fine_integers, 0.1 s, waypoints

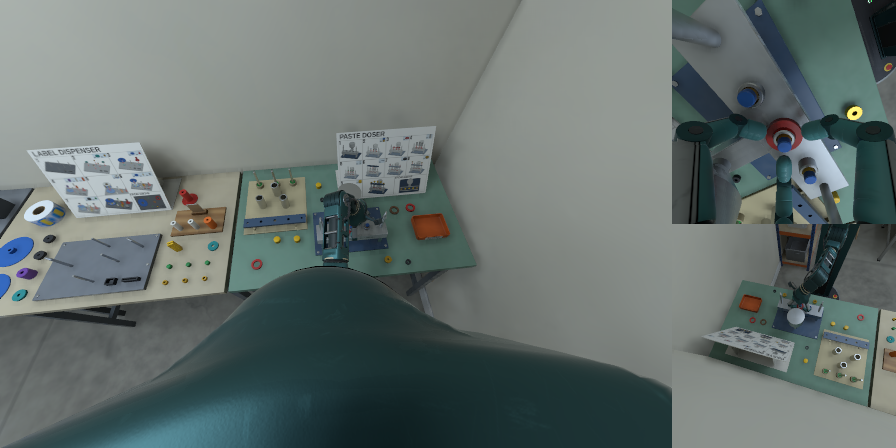R 502 -122 96, 0 0 -100, -45 90 0, 43, tips 0 -30 136, 26 15 136, -26 15 136. Base. Camera 96 -8 873, 49 -6 -87, -12 -99 0
50162,-12231,9619,7179,-30553,46,4312,0,-3004,13591,2580,1490,13616,-2576,1487,13632,0,0,0

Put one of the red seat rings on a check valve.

49398,-11936,12611,7444,-30549,75,4834,0,-3159,13632,2822,1656,13617,-2821,1655,13634,2,0,5
